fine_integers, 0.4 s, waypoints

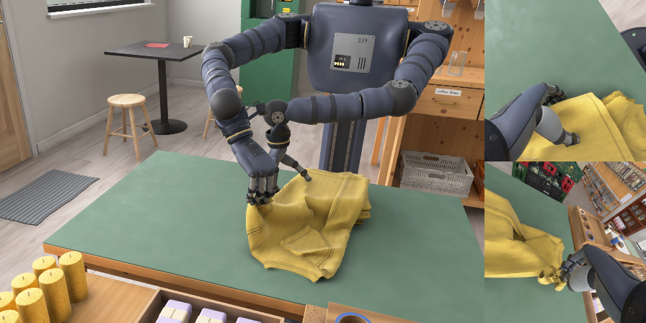R 680 -123 126, 0 0 -100, 44 90 0, 0, tips 17 50 120, 22 59 127, 4 54 125, -13 49 122, -27 50 109. L 461 -86 48, -8 69 -72, -9 71 69, 80, tips 15 0 124, 21 -94 125, 4 -95 125, -13 -94 122, -28 -96 107. Base. Camera 1445 77 583, -86 -28 -43, -32 95 3
68021,-12280,12569,-7077,-30607,73,0,1682,4978,12028,2247,5855,12663,406,5391,12534,-1261,4853,12192,-2713,4978,10923,46094,-8582,4829,1793,-28698,-11603,7975,1464,31,12442,2135,-9431,12538,364,-9457,12520,-1302,-9428,12205,-2789,-9552,10683,0,0,0

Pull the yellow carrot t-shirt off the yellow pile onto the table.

68037,-12271,12571,-7195,-30561,-33,0,1928,7190,10709,1994,3467,11594,479,4404,11994,-1259,4928,12186,-2795,5072,10924,46143,-6241,5229,1866,-28727,-11313,7863,1472,9,12448,2128,-9372,12532,367,-9477,12521,-1299,-9448,12204,-2786,-9476,10697,74,0,-1
